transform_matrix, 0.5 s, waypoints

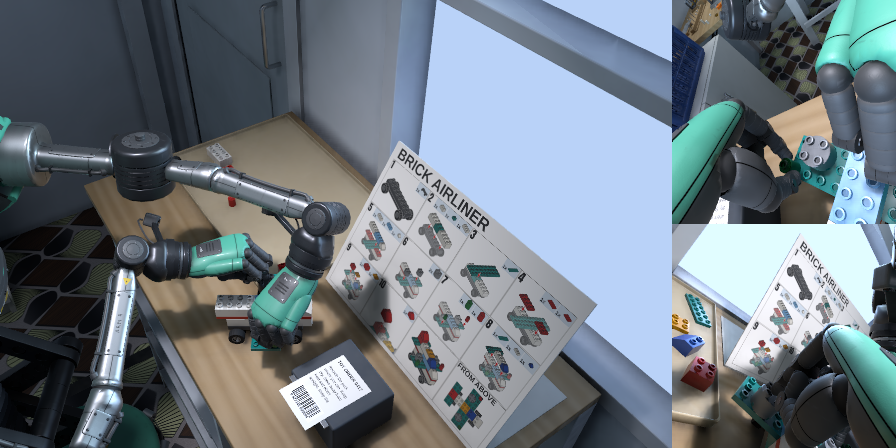R 538 86 921, 58 3 -82, 80 20 57, 0, tips 21 44 80, 17 48 125, 6 44 75, -10 40 66, -22 39 60. L 560 -35 908, -1 -1 -100, 71 70 -1, 3, tips 16 -34 123, 16 -59 125, 6 -45 63, -10 -43 56, -22 -42 51. Base. Camera 622 -628 1717, 4 72 -69, 100 -6 0
right matrix: -0.181 0.797 0.576 0.538 0.980 0.197 0.035 0.086 -0.086 0.571 -0.817 0.921; gripper: 0.000; thumb: 0.021 0.044 0.080; index: 0.017 0.048 0.125; middle: 0.006 0.044 0.075; ring: -0.010 0.040 0.066; little: -0.022 0.039 0.060
left matrix: -0.700 0.714 -0.010 0.560 0.714 0.700 -0.006 -0.035 0.002 -0.012 -1.000 0.908; gripper: 0.003; thumb: 0.016 -0.034 0.123; index: 0.016 -0.059 0.125; middle: 0.006 -0.045 0.063; ring: -0.010 -0.043 0.056; little: -0.022 -0.042 0.051
base: 0.000 0.000 0.000

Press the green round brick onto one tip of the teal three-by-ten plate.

right matrix: -0.181 0.797 0.576 0.540 0.980 0.197 0.035 0.086 -0.086 0.570 -0.817 0.912; index: 0.017 0.047 0.125
left matrix: -0.700 0.714 -0.010 0.560 0.715 0.700 -0.006 -0.035 0.003 -0.012 -1.000 0.903; gripper: 0.000; thumb: 0.017 -0.048 0.119; index: 0.018 -0.045 0.120
